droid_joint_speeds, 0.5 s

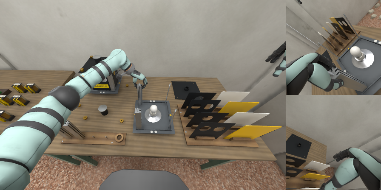R joints 90 105 -59 113 -131 106 -153, 442 -420 1207, 0 0 -100, 87 -50 0, 81, tips 13 -10 103, 18 89 104, 3 90 105. L joints 75 28 -48 57 120 -89 -28, 584 36 968, 0 0 -100, -2 100 0, 24, tips 14 -21 105, 18 -57 105, 4 -57 105. Torso joints 268. Base. Head 2 42. Camera 129 1 1394, 67 3 -74, 3 -100 0

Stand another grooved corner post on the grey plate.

[0.00, 0.00, 0.00, 0.00, 0.00, 0.00, 0.00, 0.00, 0.000, 0.000, 0.000, 0.000, 0.000, 0.000, 0.000, 0.000, 0.000, 0.00, 0.00, 0.00, 0.00, 0.00, 0.00, 0.00, 0.58, -0.003, 0.053, 0.012, 0.003, -0.040, 0.010, 0.001, -0.021, 0.004, 0.000, 0.000, 0.000, 0.000, 0.00, 0.00]
